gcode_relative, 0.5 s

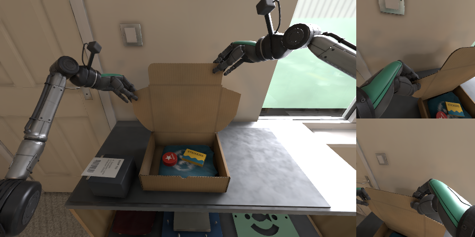R 668 -86 1164, 14 71 -70, 97 3 22, 0, tips 16 39 124, 21 55 126, 4 53 126, -13 53 122, -28 52 110. L 666 200 1059, 2 -69 -72, -100 -3 0, 0, tips 15 -39 124, 21 -52 125, 4 -52 125, -13 -52 122, -28 -50 109. Base. Camera 155 6 1302, 83 6 -55, 6 -100 -1

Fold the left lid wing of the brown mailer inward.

T1 G91 G1 X-14.4 Y-0.6 Z-5.2 A0.5 B-20.5 C-0.4 S0.0
T1 M100 (thumb) 1.2 15.0 -6.4
T1 M100 (index) -0.2 -11.0 -4.8
T1 M100 (middle) -0.1 -5.1 -2.3
T1 M100 (ring) -0.2 -2.3 -0.7
T2 M100 (thumb) 0.1 -0.2 1.0
T2 M100 (ring) 0.6 1.6 -1.3
